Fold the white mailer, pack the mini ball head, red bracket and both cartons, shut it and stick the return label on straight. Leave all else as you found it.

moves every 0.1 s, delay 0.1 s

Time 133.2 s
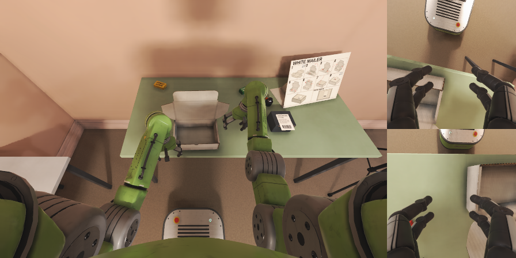C557 R551671366486599500401486501073t518455647i518544646m482545646r482455646e550616289 L466670326500600500402500480076t519546647i518454647m482454647r482546647e447611251 E500557

hold
R500500499
hold
B501498500
B505492500
B511483500
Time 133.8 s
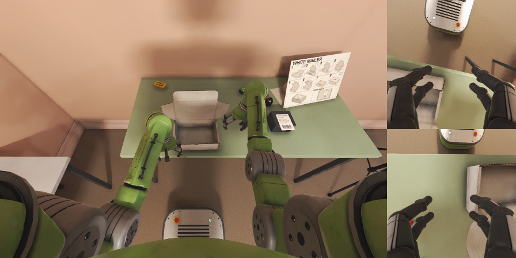C557 R551671366486599500401486501073t518455647i518544646m482545646r482455646e551616290 L466670326500600500402500480076t519546647i518454647m482454647r482546647e448611251 E500557

B517474500
B522466500
B527458500
B531452499
B534447499
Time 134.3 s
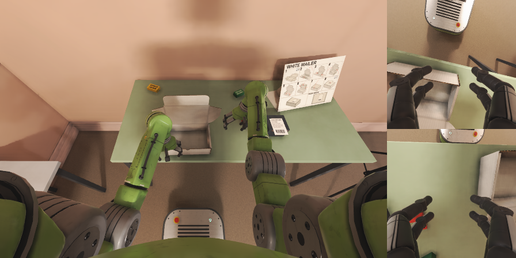C557 R551671366486599500401486501073t518455647i518544646m482545646r482455646e551616290 L466671326500600500402500480076t519546647i518454647m482454647r482546647e448611251 E500557

B535444500
B537442500
B537442500
B537442500
B536444500
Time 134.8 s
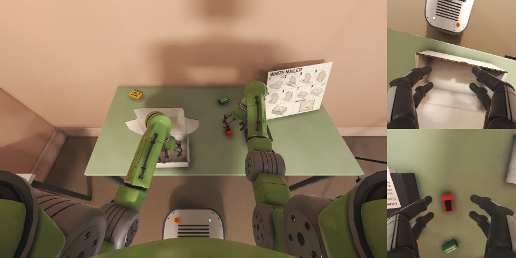C557 R551671366486599500401486501073t518455647i518544646m482545646r482455646e553616291 L466670326500600500402500480076t519546647i518454647m482454647r482546647e450611253 E500557

B534448499
B530454499
B525460500
B520468500
B516475500
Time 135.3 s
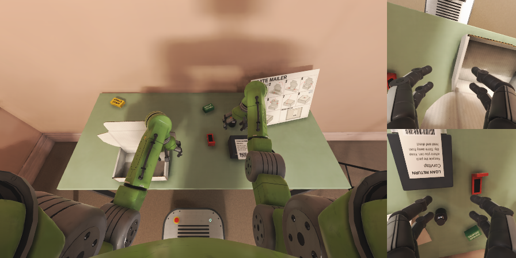C557 R550672365486599500401486501073t518455647i518544646m482545646r482455646e549616288 L465670325500600500402500480076t519546647i518454647m482454647r482546647e446611249 E500557

B510485500
hold
hold
hold
hold
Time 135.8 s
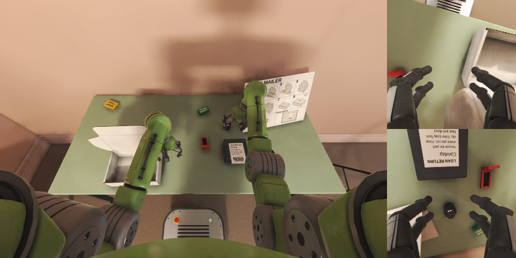C557 R551671366486599500401486501073t518455647i518544646m482545646r482455646e550616289 L466670325500600500402500480076t519546647i518454647m482454647r482546647e447611250 E500557

hold
hold
hold
hold
hold
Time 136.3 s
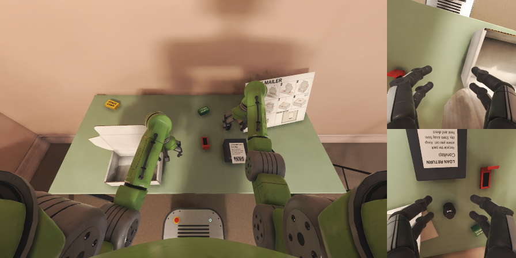C557 R551672366486599500401486501073t518455647i518544646m482545646r482455646e550616289 L466671325500600500402500480076t519546647i518454647m482454647r482546647e447611250 E500557

hold
R499500502500517500500e500499501 L523500504500501500500e505509512
R499501506500535500500 L547500511500503500500
R500502509500543500500 L559499514500504500500
R500502509501543500500 L557499516500504500500
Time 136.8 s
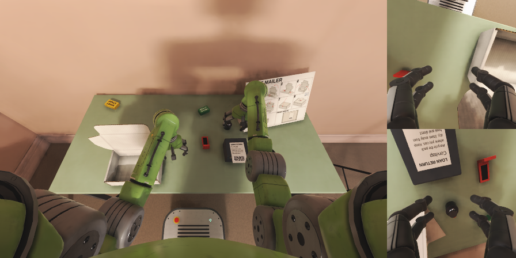C557 R551671368487599505406486532073t518455647i518544646m482545646r482455646e550614289 L479670329500600500402500482076t519546647i518454647m482454647r482546647e452612259 E500557

R499502508501543500500 L550499523500503499500
R498501507500543500500 L542500531501503499500
R497501507500543501500 L536505537501504499500
R497501508501543500500 L533512540501504499500
R498502509501543500500 L534521536501504499500
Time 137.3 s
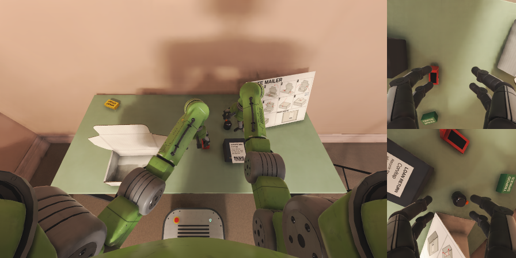C557 R550672373494599513457486589073t518455647i518544646m482545646r482455646e548613288 L502671343499600499401499489076t519546647i518454647m482454647r482546647e465610279 E500557

R498501509501543500500 L536527527501503499500
R498501508500543500500 L524519514
R498501508500543500500 L508507504502501499500
R497500507501543500500
R496500507501543499500
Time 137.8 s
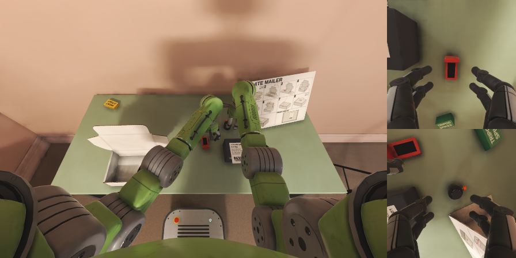C557 R550674377505599513533486594073t518455647i518544646m482545646r482455646e544609292 L513680352499600499400499493076t519546647i518454647m482454647r482546647e472609287 E500557

R497500509501543499500
R498502510501543500500
R498502510501543500500
R499501508500540500500
R499499504500526500500
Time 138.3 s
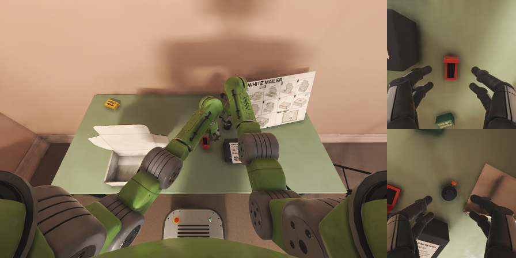C557 R549675383514599506589485544073t518455647i518544646m482545646r482455646e543602303 L514680353500600500400500493076t519546647i518454647m482454647r482546647e472610287 E500557

hold
hold
hold
hold
hold
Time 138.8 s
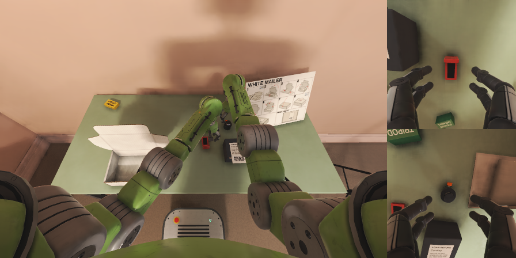C557 R549675383515599504594485530073t518455647i518544646m482545646r482455646e542601304 L514680353500600500400500493076t519546647i518454647m482454647r482546647e472610288 E500557

R500500500 L499500501
R500500501 L499500501
hold
R499499499
hold
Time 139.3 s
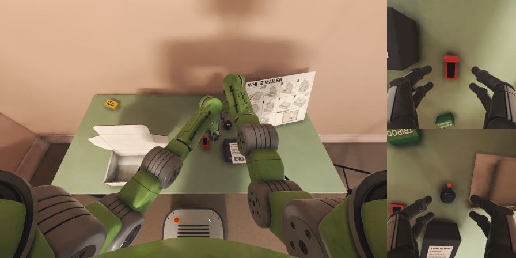C557 R549675384515599504594485530073t518455647i518544646m482545646r482455646e542601305 L514680353500600500400500493076t519546647i518454647m482454647r482546647e472610288 E500557

hold
R499519498501494500500t500505500i500495500m500495500r500506500 L500517498500501500500t500495500i500504500m500504500r500495500
R500538498501488500500 L500535498
R500543498500490500500t500505500i500495500m500495500 L499539498500501500500i500504500r500495500
R500534500t500505500i500495500m500495500r500505500 L499531499t500495500i500505500m500505500r500495500
R499527499t500505500i500495500m500495500r500505500 L499525499t500495500i500505500r500495500
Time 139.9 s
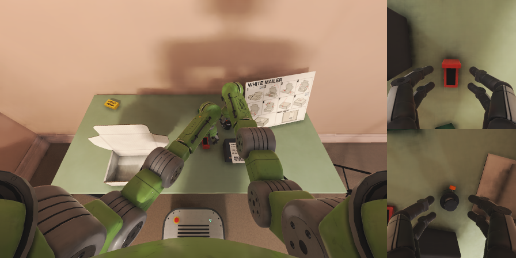C557 R549689384514599506590485540063t518460647i518540646m482540646r482460646e543606306 L514693353500600499400500494068t519541647i518458647m482458647r482541647e473614289 E500557

R499520498t500505500i500495500m500495500r500505500 L499518499t500495500i500505500m500505500r500495500
R499510498t500505500i500495500m500495500r500505500 L499510498t500495500i500505500m500505500r500495500
Rt500505500i500495500m500495500r500505500 Lt500495500i500505500m500505500r500495500
Rt500505500i500495500m500495500r500505500 Lt500495500i500505500m500505500r500495500
Rt500505500i500495500m500495500r500505500 Lt500495500i500505500m500505500r500495500
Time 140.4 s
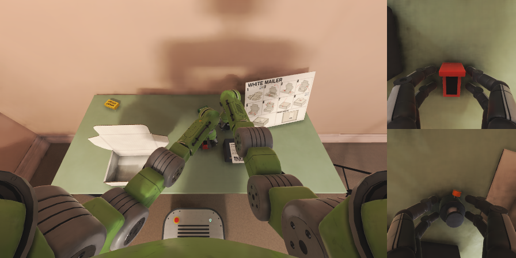C557 R549696384514599506590485541047t518469647i518532647m482532646r482468646e543608307 L514699354500600500400500494054t519533647i518463647m482465647r482535647e474615290 E500557

Rt500505500i500495500m500495500r500504500 Lt500495500i500505500m500505500r500495500
Rt500505500i500495500m500495500r500504500 Lt500494500i500505500m500505500r500495500
Rt500505500i500495500m500495500r500504500 Lt500494500i500505500m500505500r500495500
Rt500505500i500495500m500495500r500504500 Lt500494500i500505500m500505500r500495500
Rt500505500i500495500m500495500r500504500 Lt500494500i500505500m500505500r500495500
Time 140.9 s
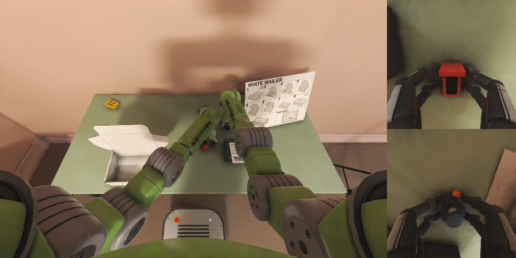C557 R549696384514599506590485541034t518476647i518526647m482527646r482473646e543608307 L514699353500600500400500494043t519526647i518467647m482469647r482531647e474615290 E500557

Rt500501500i500495500m500501500r500501500 Lt500494500i500505500m500506500r500495500
Ri500495500m500501500r500499500 Lt500494500i500505500m500506500r500495500
Rt500505498i500495498m500493498r500506499 Lt500496500i500505500m500502500r500495500
Rt500512496i500487495m500483495r500515496 Lt500499499i500501500m500500499r500495500
R500497499t500514495i500484494m500481494r500518494 L499501497t500497498i500502499m500503499r500498499
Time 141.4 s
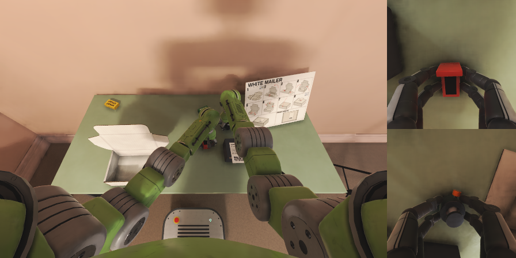C557 R549696384514599506590485541028t519478647i518522647m482526646r482474646e543608307 L514698354500600500400500494036t519522648i518471647m482473647r482525647e474615290 E500557

R500482499t500512496m500483495r500517495e500503495 L499487497t500491497i500511497m500512497r500491497e497506496
R500466499e500499492 L499470498t500485495i500520494m500522494r500483494
R499457499t499512496i500484494m500482494r500518494e500492494 L500458499t500482494i500526492m500526491r500477492e497494496
R499457498t499513495i500482493m500479493r500521493e500492500 L500458498e499490499
R499473498t499515495i500479492m500477492r500523492 L498475497r500478492
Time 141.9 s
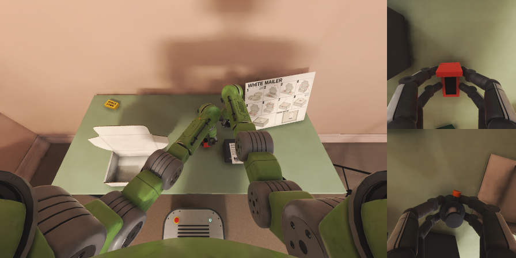C557 R550683384514599506590485541024t519480646i518521646m482524646r482476646e543609303 L514686353500600500400500494032t519521647i518473646m482475646r482523646e472616287 E500557

L499489500i500524492
L499499500
hold
R499498499
hold
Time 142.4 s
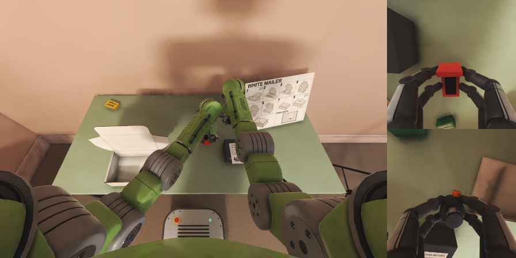C557 R550681384514599506590485541024t519481646i518521646m482524646r482476646e543609302 L514684353500600500400500494032t519521647i518473646m482475646r482523646e472615287 E500557

R498496497 L499498497
L499497497
hold
hold
hold
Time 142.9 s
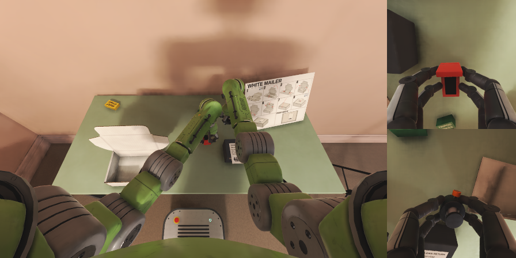C557 R549680384514599506590485541024t519481646i518521646m482524646r482476646e543609303 L514683352500600500400500494032t519521647i518473646m482475646r482523646e472615287 E500557

R504491483500484500500 L481493481
R508484468500468500500 L462486463500501500500
R510481458500461500500 L452482452500502500500
R510480458500461499500 L452481453500502500500
R511482460500461499500 L453483455499502500500
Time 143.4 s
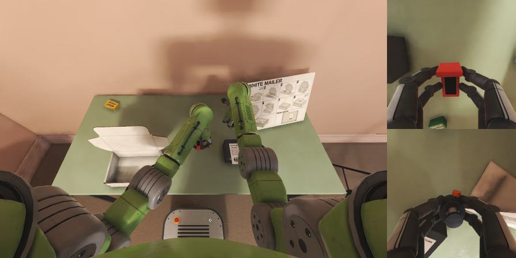C557 R553674371510599512565484575024t519481646i518521646m482524646r482476646e545616284 L499678338500600501400500496032t519521647i518473646m482475646r482523646e458619268 E500557

R511484464499461500500 L453484457499502501500
R512485464499461500500 L454484458499502501500e474499454
R511485466499463500500r501523491 L454484457498502501500e477501453
R507489476499476499500e502497482 L453484455498502501500e480504453
Re501495495 L456484457499502501500e485502455
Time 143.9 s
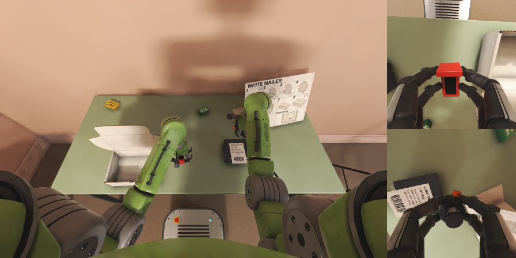C557 R558666354500599516504484599024t519481646i518521646m482524646r482476646e547618268 L475669316501600501400501500032t519521647i518473646m482475646r482523646e444619243 E500557

R500499498499498500500 L472490473e492499472
L489496490e498498491
Le500499501
hold
R500498499
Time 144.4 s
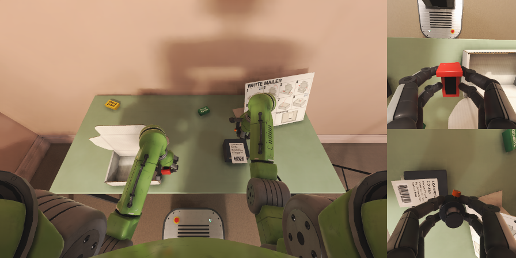C557 R558666353500599515501485599024t519481646i518521646m482524646r482476646e548617268 L465666308500600500400500501032t519521647i518473646m482475646r482523646e443619236 E500557

hold
L500500498
hold
hold
hold
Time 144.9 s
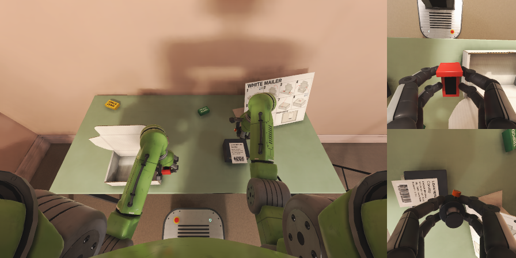C557 R558665353500599515501485599024t519481646i518521646m482524646r482476646e548617268 L465666308500600500400500501032t519521647i518473646m482475646r482523646e443619236 E500557

B499502500
B495508500
B489518501
B482528502
B477536502
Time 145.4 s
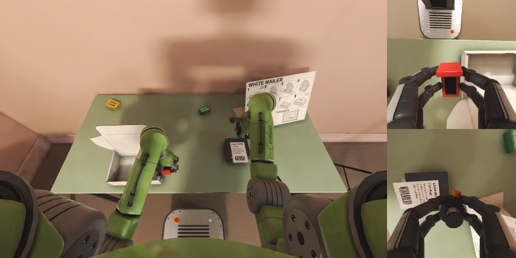C557 R557666352499599515501485599024t519481646i518521646m482524646r482476646e545617266 L464666307499600500400499501032t519521647i518473646m482475646r482523646e440619234 E500557

L494500496 B472543502
B468550503
B466554503
Ri501480493m501477492r501524491 B464557503
B463558503
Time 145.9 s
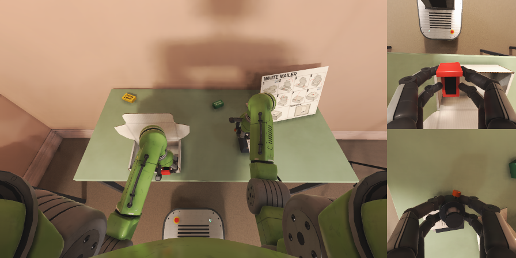C557 R558665353500599515501485599024t519481646i518521646m482524646r482476646e548617268 L465666308500600500400500501032t519521647i518473646m482475646r482523646e442619236 E500557

B463558503
B465556503
R500499499 B467552503
Ri501480493m501477492r501524491 B470547503
Ri501480493m501477492r501524491 B474540502
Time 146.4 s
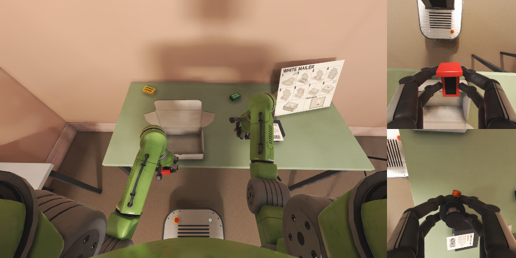C557 R559665353500599515501485599024t519481646i518521646m482524646r482476646e547617268 L466666308500600500400500501032t519521647i518473646m482475646r482523646e441619235 E500557

Ri501480493m501477492r501524491 B479533502
Ri501480493m501477492r501524491 B485524501
Ri501480492m501477491r501524490 B491514501
Ri501480492m501477491r501524490
Ri501480493m501477492r501524491
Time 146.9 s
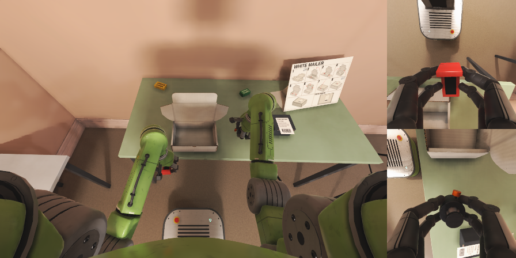C557 R559665353501599516501484599024t519481646i518521646m482524646r482476646e549617269 L466666308500600500400500501032t519521647i518473646m482475646r482523646e444619237 E500557

Ri501480492m501477492r501523491
Ri501480492m501477492r501523491 L501499500
Ri501480492m501477492r501523491
Ri501480493m501477492r501524491
Ri502480493m501477492r501524491
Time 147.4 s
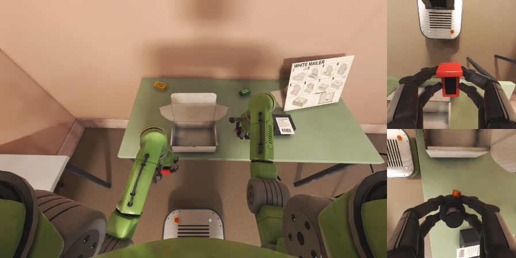C557 R558666353500599515501485599024t519481646i518521646m482524646r482476646e547617268 L465666308500600500400500501032t519521647i518473646m482475646r482523646e442619235 E500557

Ri502480493m502477492r502523491
Ri502479492m502477492r502523491
Ri502479492m502477492r502524491
Ri502479492m502477492r502524491 L501499500
R502501498i502479492m502477492r502523491 L511499516
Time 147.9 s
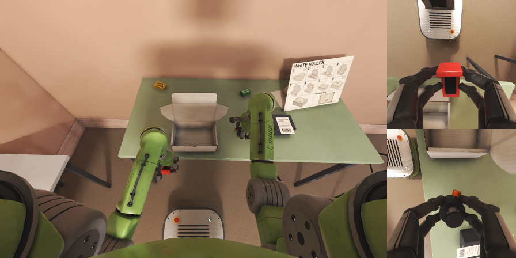C557 R558666353500599515501485599024t519481646i518521646m482524646r482476646e547617268 L465666308500600500400500501032t519521647i518473646m482475646r482523646e442619236 E500557

R506504497i502479492m502477492r502523491 L525499541
R506504498i502479492m502477492r502523491 L535499558
Ri502479492m502477492r502524491 L539499562
R501500500i502479492m502477492r502524491 L539502561
Ri502479492m502477492r502523491 L537505558
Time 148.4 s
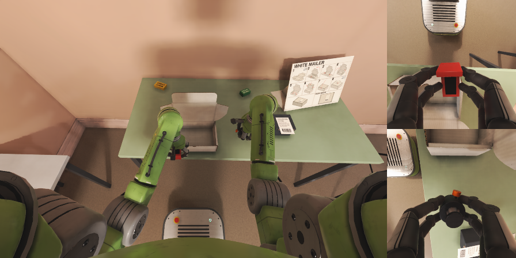C557 R560667353500599515501485599024t519481646i518521646m482524646r482476646e548618268 L480666332499600499400499501032t519521647i518473646m482475646r482523646e454618265 E500557

Ri502479492m502477492r502523491 L533516550
Ri502479492m502477492r502523491 L528530544
Ri502479492m502477492r502524491 L523544537
Ri502479492m502477492r502524491 L519552532
Ri502479492m502477492r502523491 L515551524
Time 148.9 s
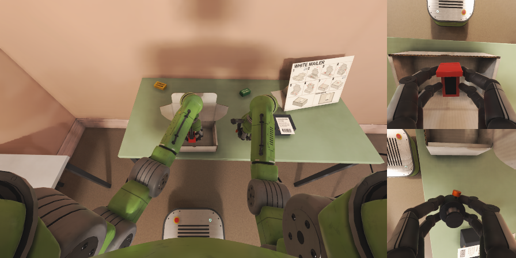C557 R560667352500599516501484599024t519481646i518521646m482524646r482476646e548618267 L496682356499600498400499501032t519521647i518473646m482475646r482523646e465618288 E500557

Ri502479492m502477492r502523491 L510542516
Ri502479492m502477492r502523491 L505530508
Ri502479492m502477492r502524491 L502520502
Ri502479492m502477492r502524491 L500511499
Rt499514495i502479492m502477492r502524491 L499504499
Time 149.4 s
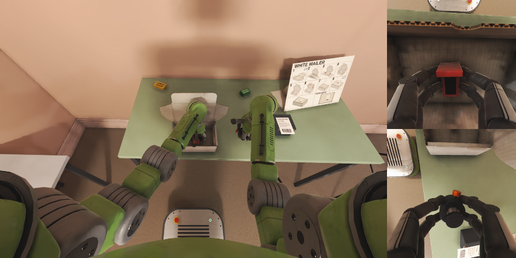C557 R560667352500599515501485599024t519481646i518521646m482524646r482476646e548618267 L500699362500600499400500501032t519521647i518473646m482475646r482523646e468619294 E500557

Ri502479492m502477492r502523491
Ri502479492m502477492r502523491
Ri502479492m502477492r502523491
Ri502479492m502477492r502524491
R499499500i502479492m502477492r502524491
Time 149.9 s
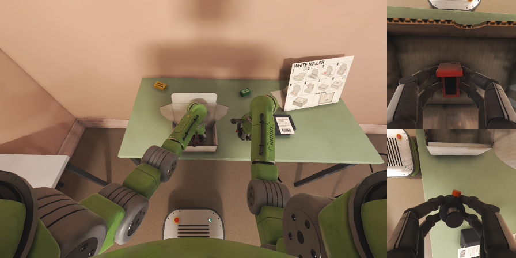C557 R560667352500599515501485599024t519481646i518521646m482524646r482476646e548618267 L500699363500600500400500501032t519521647i518473646m482475646r482523646e468619294 E500557

R499500501i502479492m502477492r502523491
Ri502479492m502477492r502523491
Ri502479492m502477492r502523491
Ri502479492m502477492r502524491
Ri502479492m502477492r502524491
Ri502479492m502477492r502523491 Lt500489496i500516496m500516495r500485495
Ri502479492m502477492r502523491 Lt500497499i500504499m500504499r500496499
Ri502479492m502477492r502523491 Lt500501500i500499500m500499500r500501500
Ri502479492m502477492r502524491 Lt500501500i500499500m500499500r500501500
Ri502479492m502477492r502524491 Lt500502500i500498500m500498500r500502500
Ri502479492m502477492r502523491 Lt500503500i500498500m500498500r500502500
Ri502479492m502477492r502523491 Lt500510500i500493500m500493500r500507500
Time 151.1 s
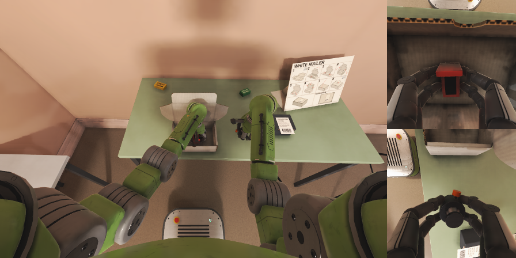C557 R560668353500599515501485599024t519481646i518521646m482524646r482476646e548618268 L500699363500600500400500501037t519523646i518470646m482472646r482525646e468619294 E500557

Ri502479492m502477492r502523491 Lt500512500i500491500m500491500r500509500
Ri502479492m502477492r502524491 Lt500512500i500490500m500490500r500510500
Ri503479492m502477492r502524490 Lt499508500i500492501m500492501r500508501
Ri503479492m503477492r502524491 L499498498t500503500i500496501m500496501r500505501
Ri503479492m503477492r502523491 L499484498t500499500i500501500m500501500r500499500
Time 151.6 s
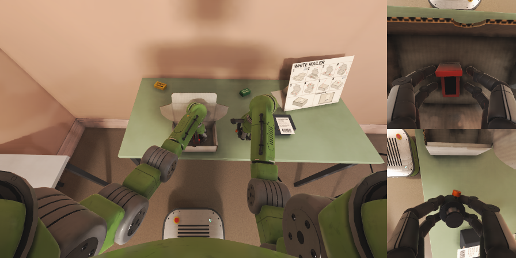C557 R560668353500599515501485599024t519481646i518521646m482524646r482476646e548618268 L500699363500600500400500501060t518537646i518461647m482463647r482536647e468619294 E500557

R492499501i503479492m503477492r503523491 L499468498t500490499i500514498m500514498r500487498e498497496
R469498506i503479492m503477492r503524491 L499453499t500484497i500523496m500523495r500477495e498494496
R447498510i503479492m503477492r503524490 L493449498t500499500i500501500m500501500r500500501
R437498512i503479492m503477492r503524490 L479455496t500502501i500498502m500496502r500505502
R436500513i503479492m503477492r503524491 L462467493t500507502i500491503m500489503r500512503
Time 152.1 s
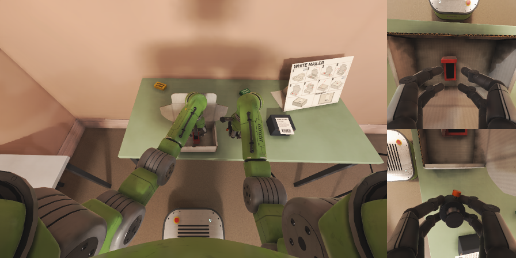C557 R542668357501599515501485599024t519481646i518521646m482524646r482476646e543617271 L496679362500600501400500501043t519530646i518471646m482473646r482527646e465617290 E500557

R439502513i503479492m503477492r503523491 L446479492i500497501m500495501
R446509511i503479492m503477492r503524491 L435488491r500503500
R459521508i503479492m503477492r503524490 L431492490t500501500
R473534505i503479492m503477492r503524490 L431492489
R488545501i503479492m503477492r503524490e496517503 L433492489
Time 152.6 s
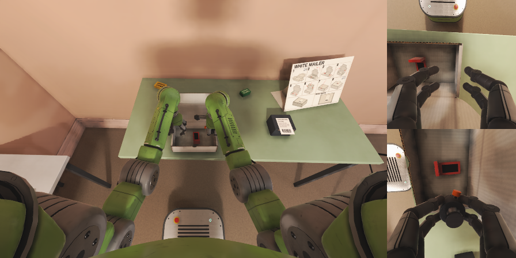C557 R518677363501599515501485599024t519481646i518521646m482524646r482476646e536617278 L465671358501600501400501501048t519532647i518468647m482468647r482532647e452619282 E500557

R497549499i503479492m503477492r503524490 L433492489
R501542498i503479492m503477492r503523490 L432491489
R501530500i503479492m503477492r503524490 L440491490
R501521499i503479492m503477492r503523491 L464496493
R502513499i503479492m503477492r503523491 L487499497
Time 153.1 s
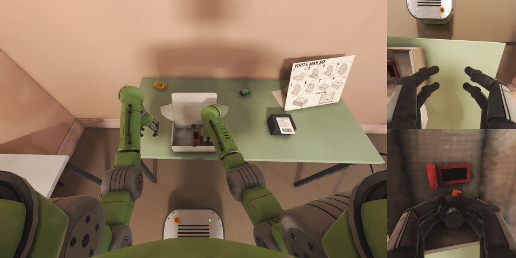C557 R517695363500599515501485599024t519481646i518521646m482524646r482476646e536622279 L436667354501600500400501501049t519532647i518468647m482468647r482532647e443619278 E500557

R502505499501501500500i503479492m503477492r503523491
Ri503479492m503477492r503523491
R502502498i503479492m503477492r503523491
Ri503479492m503477492r503523491
Ri503479492m503477492r503523491
Ri503479492m503477492r503523491
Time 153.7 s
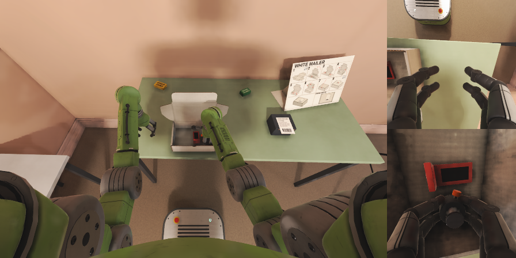C557 R517696363500599516502484599024t519481646i518521646m482524646r482476646e536623280 L435667354500600500400500501049t519532647i518468647m482468647r482532647e443619279 E500557

Ri503479492m503477492r503523491 L501499500
Rt498513495i503479492m503477492r503523491
Ri503479492m503477492r503523491
Ri503479492m503477492r503523491
Ri503479492m503477492r503523491
Rt499512496i503481493m503479493r503521492 Lt500501500i500499500m500499500r500501500
Rt500506498i501491497m501490497r501510497 L493499502500489500500t500506500i500493500m500494500r500506500
Rt500499500i500500501m500500501r500500501 L482499506500474500500t500512500i500488500m500488500r500512500
R502492499i500501500m500501500r500499500 L475499509500464500500t500516500i500483500m500484500r500517500
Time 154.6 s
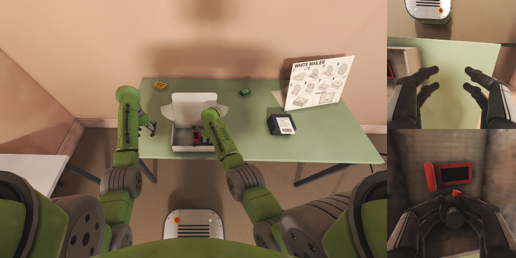C557 R517696363500599516502484599025t519480646i518521646m482525646r482476646e536623280 L433666355500600500401500490055t519535647i518465647m482465647r482535647e441617281 E500557

R501477499t500498500i500501500m500501500r500498500 L473500509500461500500t500513500i500486500m500486500
R501460499t500498500i500502499m500502499r500498499 L473499509500461500500
R503449498500499500500t500496500i500504500m500503500r500497500 L473498508501461501500
R517455496498495500500t499491500i500508500m500507500r500493500 L473498508501461501500
R537472493496490500500m500504500r500495500 L475499508501462501500
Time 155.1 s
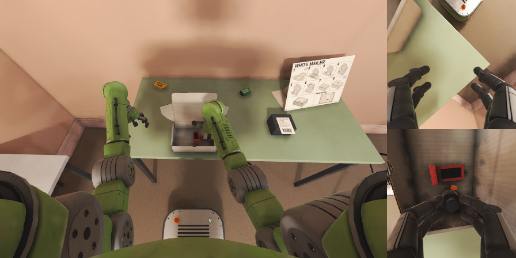C557 R518679363500599516500484599033t519476646i518525646m482528646r482472646e537617277 L419667360500600500431500428085t519550647i518449647m482450647r482550647e436612286 E500557

R554487491495486500500t500495500m500502500r500498500 L482499506500473501500
R564495490494483499500 L493499502500488501500r500501500
R569499489494482498500
R569500487494482498500 L502499499501500500500
R569500487494482498500
